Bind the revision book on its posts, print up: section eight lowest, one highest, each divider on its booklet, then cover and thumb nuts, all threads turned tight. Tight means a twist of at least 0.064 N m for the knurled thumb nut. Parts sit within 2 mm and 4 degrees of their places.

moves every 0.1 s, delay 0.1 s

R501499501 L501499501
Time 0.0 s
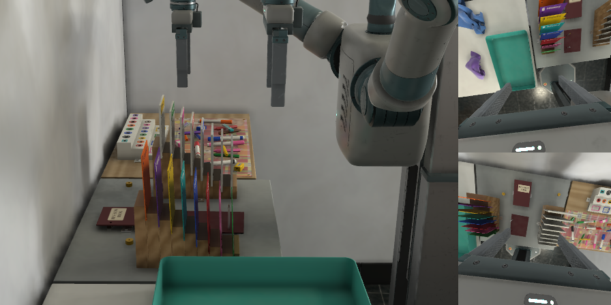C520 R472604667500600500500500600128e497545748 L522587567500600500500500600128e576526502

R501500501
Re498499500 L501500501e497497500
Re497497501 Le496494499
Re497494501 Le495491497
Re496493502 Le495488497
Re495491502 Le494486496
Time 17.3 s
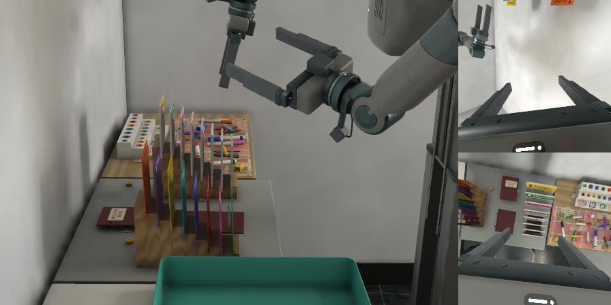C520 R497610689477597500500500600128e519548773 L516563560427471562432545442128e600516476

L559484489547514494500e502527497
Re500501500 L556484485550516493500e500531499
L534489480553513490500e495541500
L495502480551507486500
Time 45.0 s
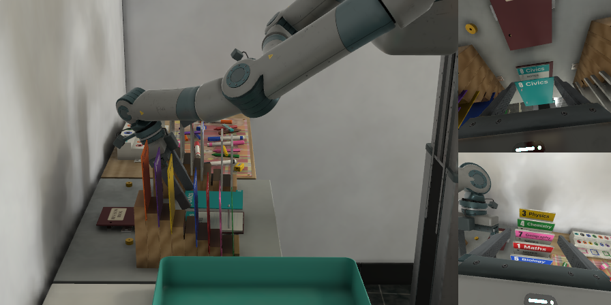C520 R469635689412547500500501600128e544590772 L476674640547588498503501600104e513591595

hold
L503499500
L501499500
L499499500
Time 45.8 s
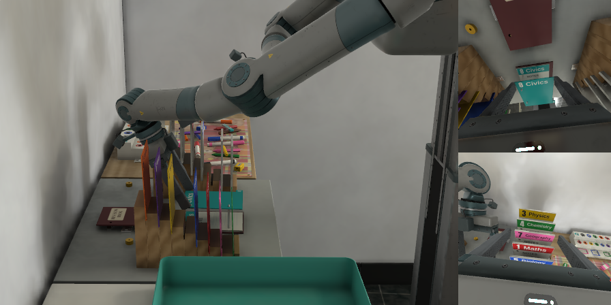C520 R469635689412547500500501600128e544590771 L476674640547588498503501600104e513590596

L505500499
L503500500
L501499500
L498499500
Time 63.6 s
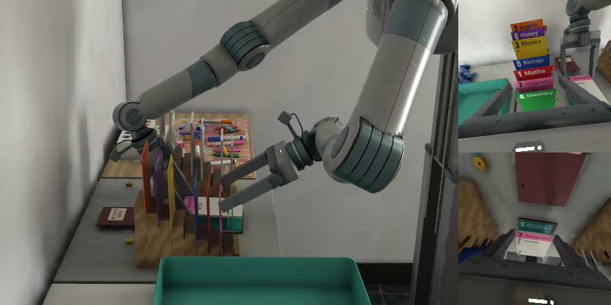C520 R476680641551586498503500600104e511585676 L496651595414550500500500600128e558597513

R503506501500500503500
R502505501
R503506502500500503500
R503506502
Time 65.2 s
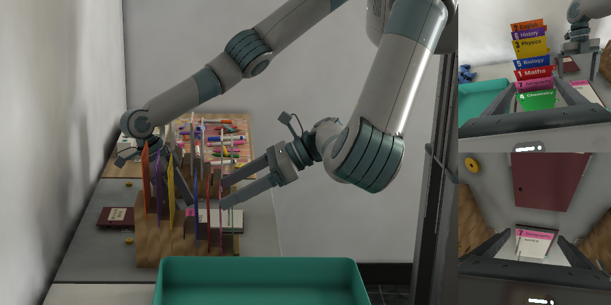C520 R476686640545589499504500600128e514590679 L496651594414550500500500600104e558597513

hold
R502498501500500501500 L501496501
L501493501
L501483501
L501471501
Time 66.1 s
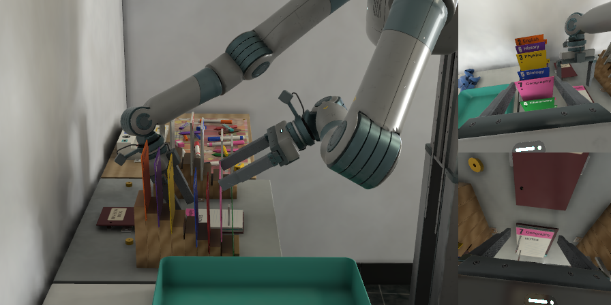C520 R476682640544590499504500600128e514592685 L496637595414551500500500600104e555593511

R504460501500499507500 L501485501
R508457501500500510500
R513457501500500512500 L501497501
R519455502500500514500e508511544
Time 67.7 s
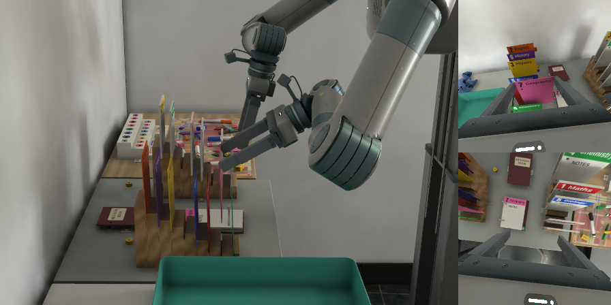C520 R510644672471596500501500600128e528589756 L495633610415553500500500600104e547602526

R499499546501500518500 L486504569500500482500e459515573
R495499537501500518500 L483505565500501478500e459506569
R493499530500500518500e534500531 L483506559500501476500e463499563
R494499520500499519500 L483508544501501475500
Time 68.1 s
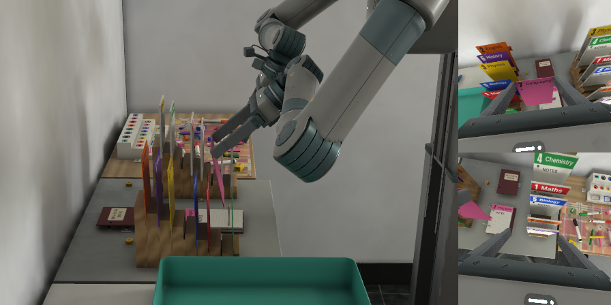C520 R508644685452588500501500600128e538588769 L490636632429570499500501600104e534606550

R495499513500499519500 L484510528501501475500
R500500507501499519500 L485513513501501475500
R504501503501500519500 L486515504501501475500
R508504502500500519500 L486516501501501476500
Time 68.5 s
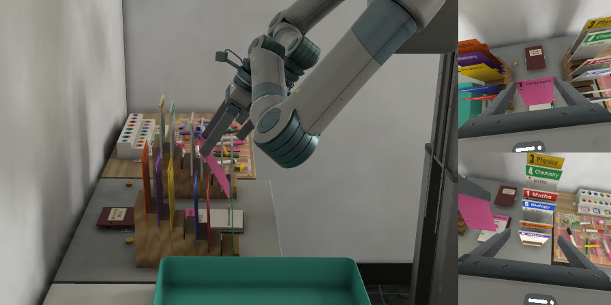C520 R508645689434575500500500600128e548591773 L484640640452588500501501600104e527603559

R509507502500500520500 L487518500500501476500
R508509502500500520500e524516500 L489520500500500476500
R507511501500500519500e520515498 L490520501500500476500
R504511500500499517500 L492522500500500476500
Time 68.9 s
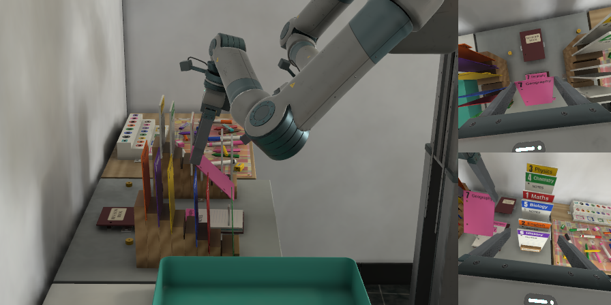C520 R510648690419559501501500600128e557597773 L480647640479598500501501600104e523601563

R503510499500499514500 L494523500500501476500
R502507499500499510500 L495525499500500476500
R502504498500500506500 L497525500500500476500
R501501499500500503500 L499527500500500476500
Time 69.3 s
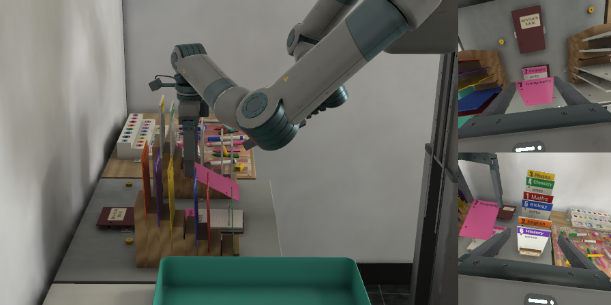C520 R510651690412548500500500600128e561600772 L477655640508600499502501600104e519598571

R501500499 L501527500500501476500
R501499500500500501500 L502527500500501476500
L503527500500500477500
R501499499 L505522499500500482500
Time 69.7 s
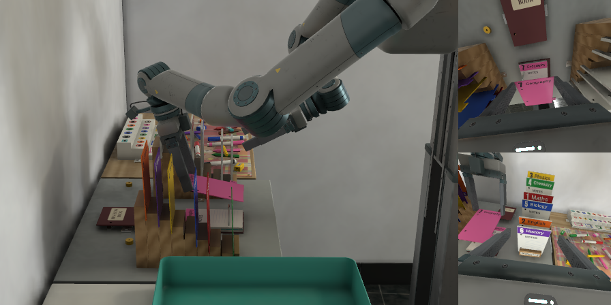C520 R510651690412547500500500600128e561601772 L477666641539592499503500600104e515595583

L504515499499500488500
L504508498499500494500
hold
L502500498500500499500
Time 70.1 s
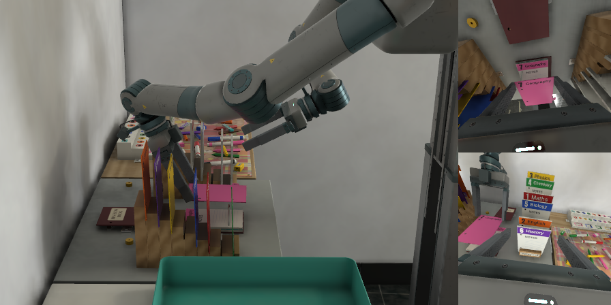C520 R510651690411547500500500600128e561601772 L478669641547589498503500600104e514592591

hold
hold
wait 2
L501499499
R501499498 L501499498
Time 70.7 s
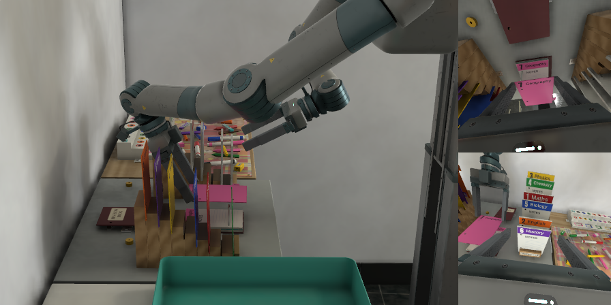C520 R510651690412547500500500600128e561601772 L478669641547588498503500600104e513592591

L501499497
hold
hold
hold
hold
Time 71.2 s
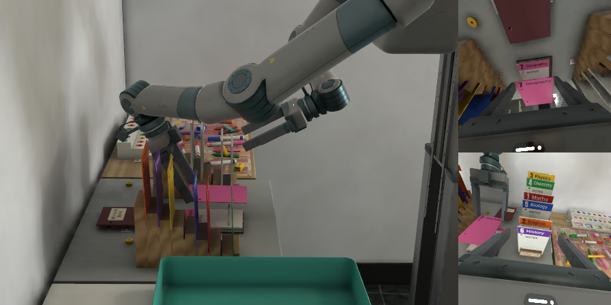C520 R510651690412547500500500600128e561601771 L478669640547588498503500600104e513592591

R500500499 L500499499
R498501499 L499501500
R496502498 L497502500500500499500
R495502498 L496502500
R495501499 L496503500
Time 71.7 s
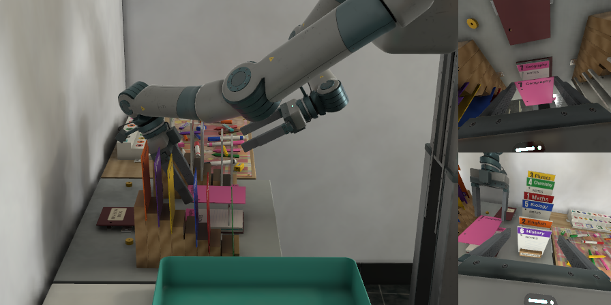C520 R509652690411547500500500600128e561601771 L477670640548588498503500600104e513591593

R495501499 L498504500
R496502499 L499505500
R496502499 L500505499
R496502499 L501505499
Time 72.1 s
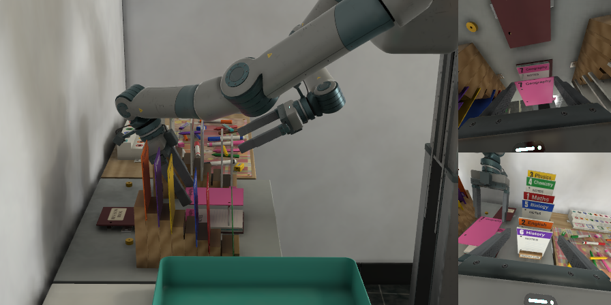C520 R507653690411546500500500600128e560601771 L476672641548588498503500600104e512590596

R495502499500499499500 L501505499
R495502499
R495502499 L500501499
R495502499 L500500499
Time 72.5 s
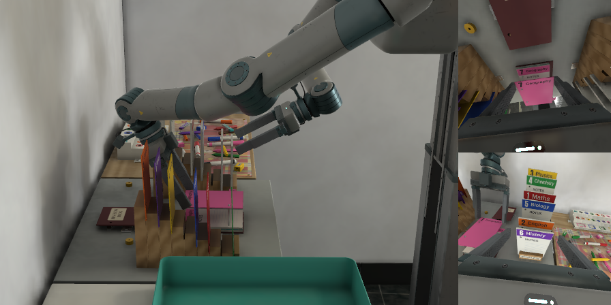C520 R505654690412547499499500600128e559600771 L476673641548588498503500600104e512590597

R495502499e493498498 L501500498
R495502499 L503499498
R495502499 L504499499
R497502499
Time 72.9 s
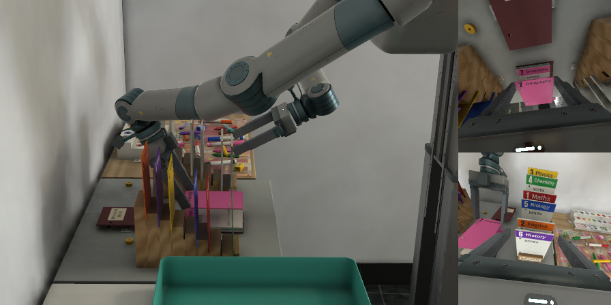C520 R503655690412547499499500600128e557600771 L476674640548588498503501600104e513590596

L502499501
L500499500
L498499500
L499499498
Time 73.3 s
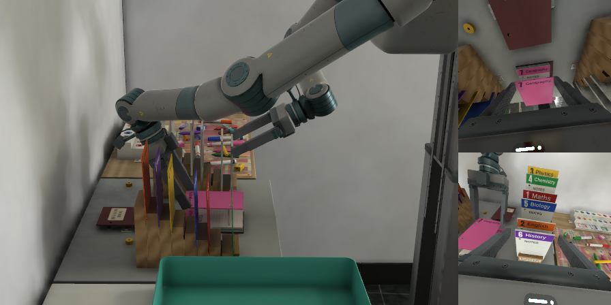C520 R503655690412547499499500600128e557600771 L476674641548588498503500600104e512590597

L501499498
L504499498
L505499498
L504500500
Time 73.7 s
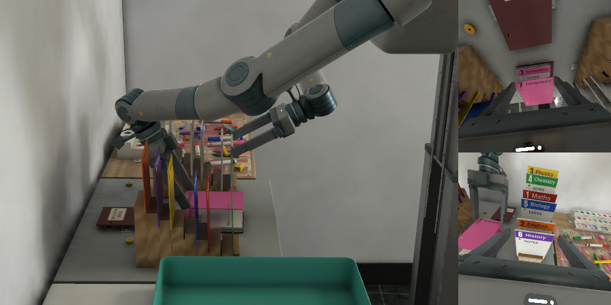C520 R503655690412547499499500600128e557600771 L476674640548588498503501600104e513590596

L502500501
L499500501
L497499499
L499499498
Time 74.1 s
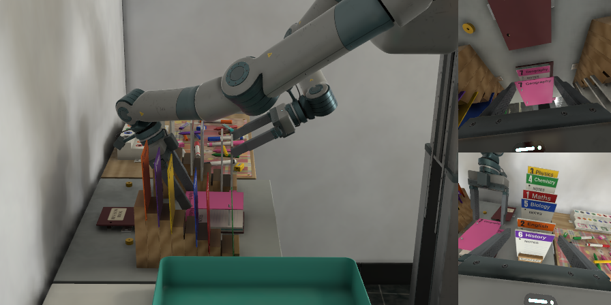C520 R503655690412547499499500600128e557600771 L476674641548588498503501600104e512589598

L501499497
L503500498
L503501498
hold
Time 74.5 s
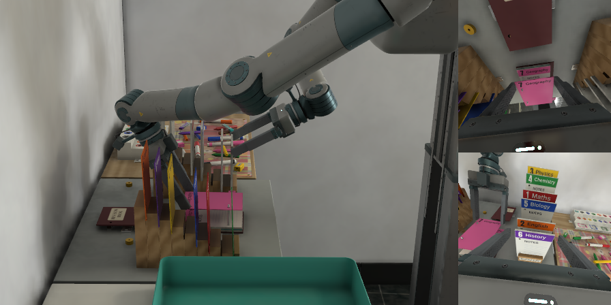C520 R503655690412547499499500600128e557600771 L476675640548588498503500600104e513590597

L502500499
hold
hold
L502505499
L502512499500500501500
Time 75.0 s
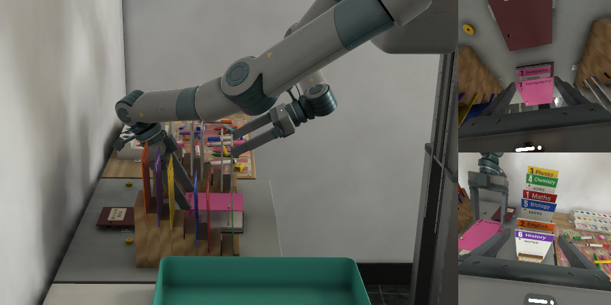C520 R503655690412547499499500600128e557600771 L476676640548588498503500600104e513590598

L502520499500500502500
L501524499500500503500
L501521499
L501514499
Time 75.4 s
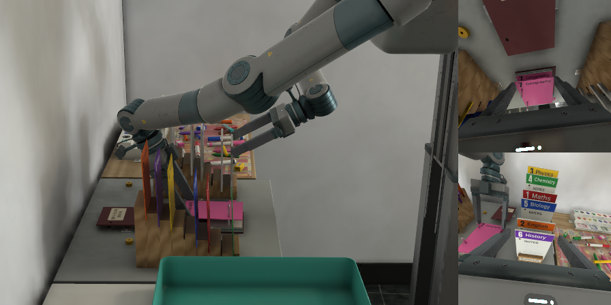C520 R503655690412547499499500600128e557600771 L476683640546589498503501600104e514590602

L501507499
hold
L502499499500500501500
L502498499
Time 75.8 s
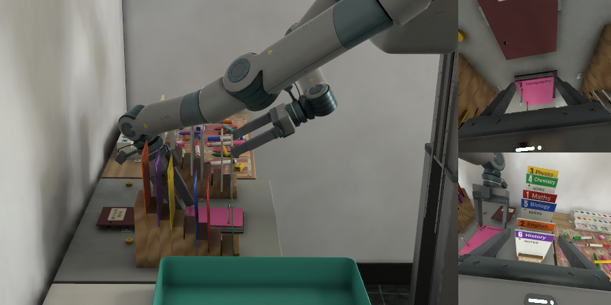C520 R503655690412547499499500600128e557600771 L476685641545589498503501600104e514590604

hold
hold
R501499499500500500468 L502499499501500500524
hold
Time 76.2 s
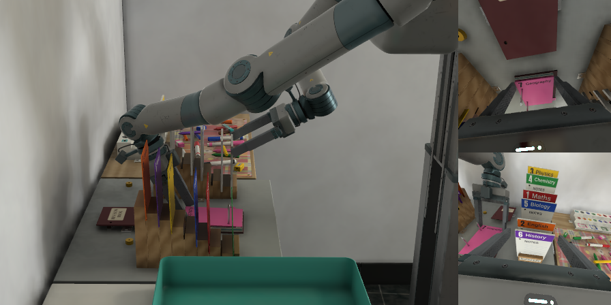C520 R503655690412547499499500600120e557600771 L476685641545589498503501600104e514590603

hold
L502498499500500500500
hold
hold
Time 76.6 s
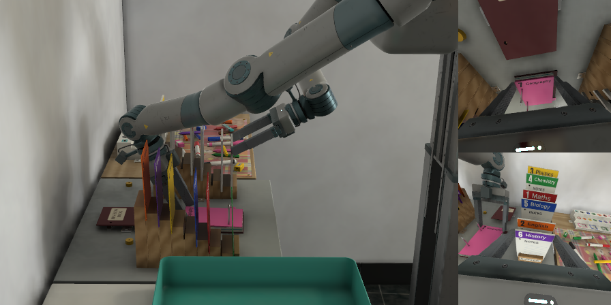C520 R503655689412547499499500600104e557600771 L476685640545589499503500600127e514590603

hold
hold
R501497499
R501494499
R501486500 L502497499
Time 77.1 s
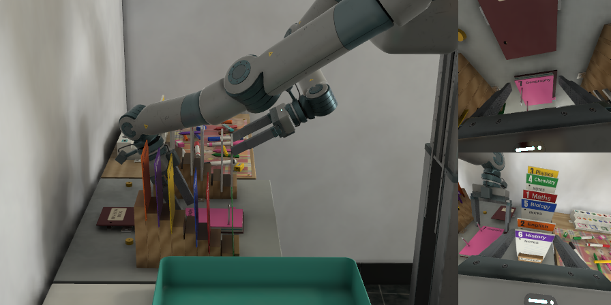C520 R503654689412548499499500600104e557600771 L476685641545589498503500600128e514590603

R501475500 L502495499
R501465499e493492504 L501487499500500501500
R501459499e491491504 L501474499500500502500e499503472
R501459499501500501500e490491503 L501463498500500504500
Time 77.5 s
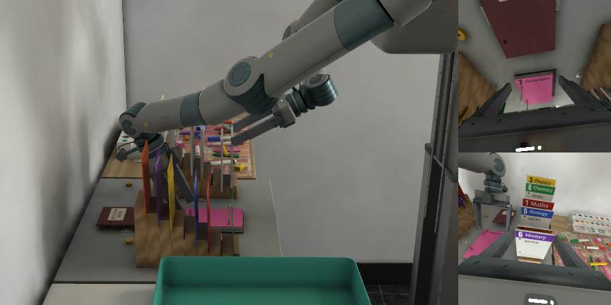C520 R503645690412548499499500600104e556597773 L476681641544590498503501600128e514592599

R501465499e492492502 L502457498500500508500
R501472499 L503455499501500511500
R501479499 L503452499501500514500
R501486499 L502447499501499517500
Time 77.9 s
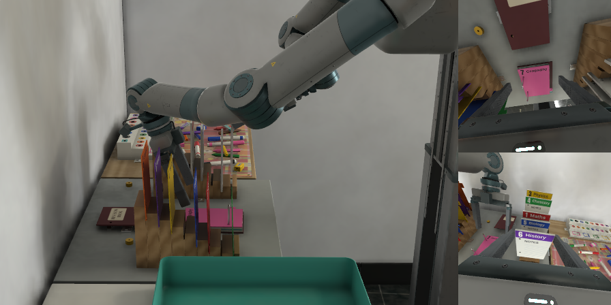C520 R503635690412547499499500600104e554595773 L476667641533594498503501600128e515594583

R501492494 L501442498501499519500e496491457
R501496482 L501437498501499521500e488477455
R501498468500501500500 L501435495501500522500e482467455
R500499452500501499500 L501435486501500522500e482460453
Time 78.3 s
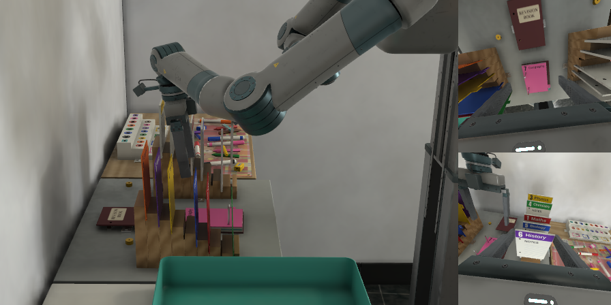C520 R503633685412547499499500600104e552598769 L476647640509600499502501600128e512589567

R497500441500500496500e487538441 L500436474501500522500e483454447
R492500435500500490500e483534434 L498442459501499522500e491454440
R487502434500500484500e476525430 L496452448501499522500e503464436
R483502434500500480500e467514428 L494467441500499523500e516477434
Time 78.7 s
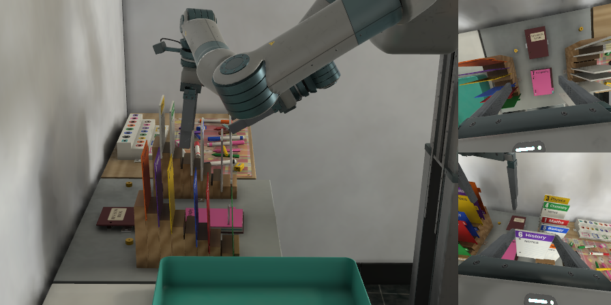C520 R500634665417555500500500600104e546610747 L475628629483598500501500600128e509575548

R481504435500500478500e466507429 L492481438500500523500
R480506440500500477500e468501434 L491492438500500523500
R481508449499500476500e468493445 L490496441500500523500
R482510464499500476500e472489462 L491498447500499523500e544506447
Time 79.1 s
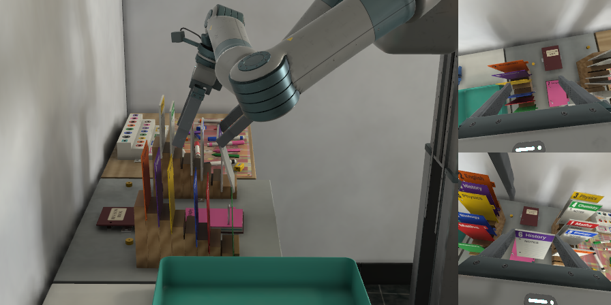C520 R493636645434575501500499600104e535611725 L472623608457590501501500600128e520572526

R482512480499500476500e478488476 L493499455500499523500e545510456
R483514492499500476500e484489486 L495500468500499523500
R484515498499500476500 L497501479500500523500
R485517501499500477500 L499503490499500524500
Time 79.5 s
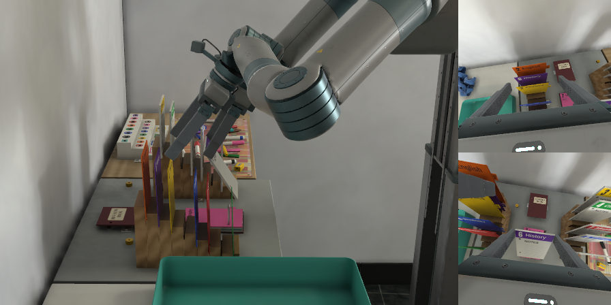C520 R487641639458591501501499600104e528608718 L469624595435576501500499600128e534576513

R486518501500501477500 L501506496499500523500
R487520502500501477500 L502506500500499522500
R489521501499501476500e482485490 L502506501500500520500
R490522501499500476500e478480493 L501504501500500515500
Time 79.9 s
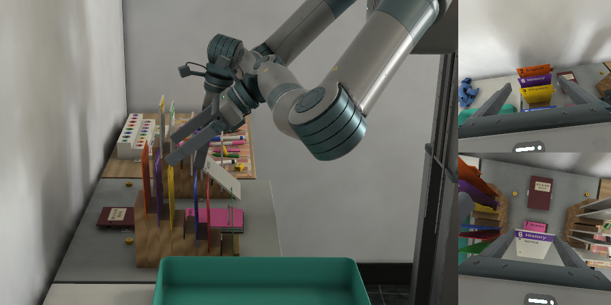C520 R482648639484599501501499600104e524605714 L469626594418557500500500600128e543584512

R491522502499500477500e476477492 L501502501500500510500
R493524502499501477500e481481486
R495525502499501477500 L501500501
R497525502499501477500
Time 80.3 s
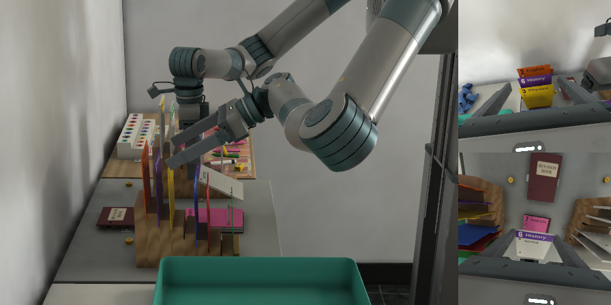C520 R479657640512599500502500600104e517598710 L469627594413550500500500600128e546587512

R498525502499501477500
R500525501500501478500
R502524501500500479500
R503519502500500485500
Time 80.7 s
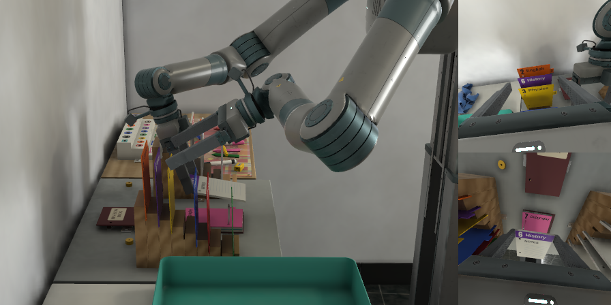C520 R478667640541591499502500600104e514594698 L469627594413550500500500600128e546587512

R503512502500500490500
hold
hold
R501500502
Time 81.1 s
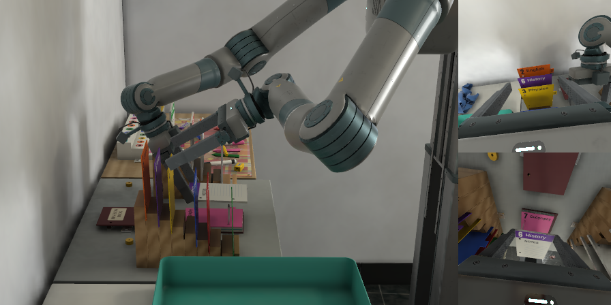C520 R479669640547589499502499600104e513592693 L469627594413550500500500600128e546587512

hold
L501499501
hold
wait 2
R502498503 L501499503
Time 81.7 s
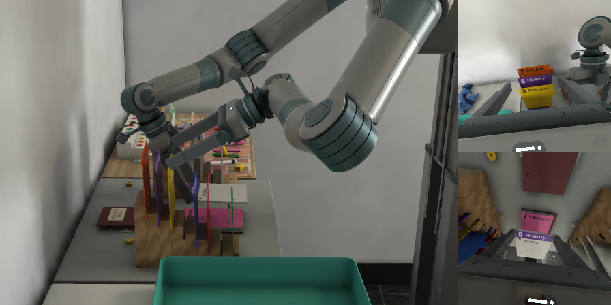C520 R479669640546589500502499600104e513592693 L469627594413550500500500600128e546587512

hold
hold
hold
hold
R501499501
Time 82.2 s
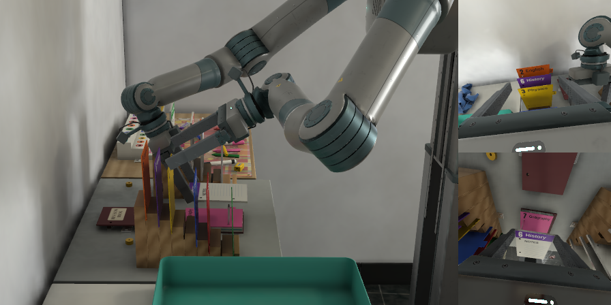C520 R479669640546589500502499600104e513592693 L469627595413550500500500600128e545587512

R500499501499500499500 L500500501
R498500501 L498501501
R497500501499501499500 L496502501
R497500501 L495502501
R497500501 L495502501
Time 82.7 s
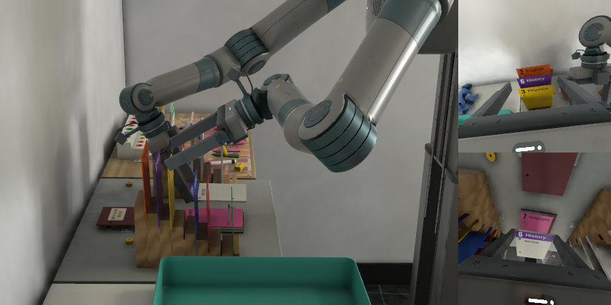C520 R478670640547588498503500600104e512591692 L468628594413550500500500600128e545587512

R497501501 L495502502
R498502501 L496502501
R499504501 L496502501
R500505502 L495502501
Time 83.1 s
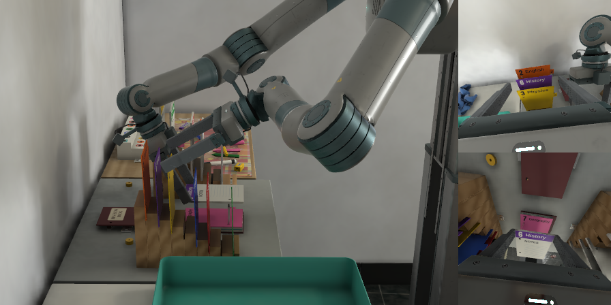C520 R476670640548588498503500600104e512590690 L466629594413550500500500600128e545587513

R500505502 L495502501
R501505502 L495502501
R501504501 L495502501
R501503501 L495502501e494498502
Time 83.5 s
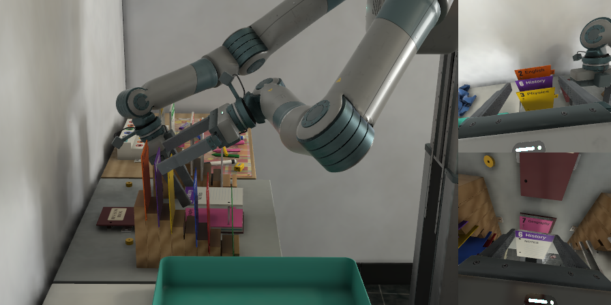C520 R476673641547588498503500600104e512590689 L464630594413550500500500600128e544588513

R500501501 L496502501
R501500500
R502499500 L499501501
R504498500
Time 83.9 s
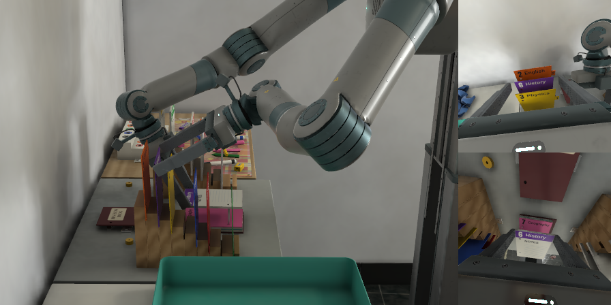C520 R476673640547588498503500600104e512590688 L463631595413550500500500600128e543587514

R504498501 L501499501
R503499502
R501499503
R499499502
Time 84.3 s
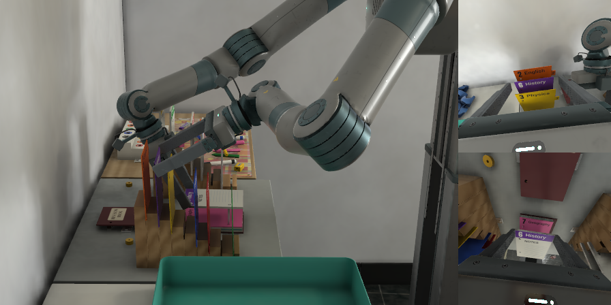C520 R476674641547588498503500600104e512591689 L462631595413550500500500600128e543587514

R498499501
R500499500
R503499499
R504499500
